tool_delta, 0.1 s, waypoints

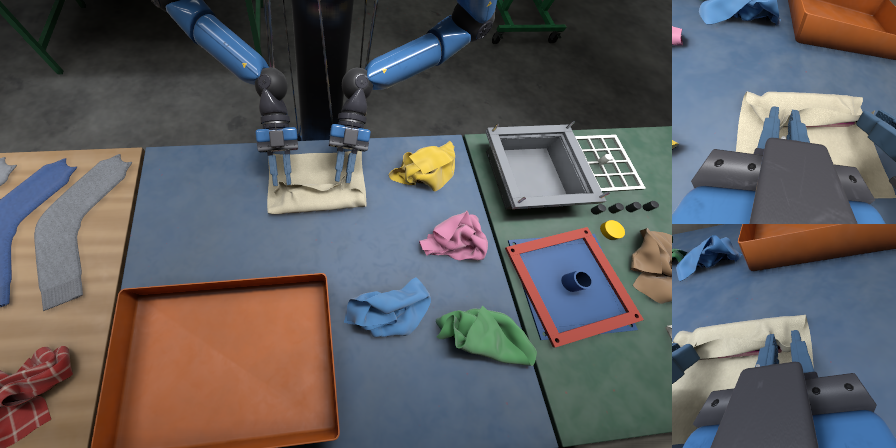R -97 655 388, 11 53 -84, -99 -3 -15, 22. L 55 656 402, -12 53 -84, -99 -7 10, 16. Base. Camera 704, 5 92 39, 100 -6 0

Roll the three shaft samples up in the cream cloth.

R500500498500494500503 L500501498500495499503 B500500500
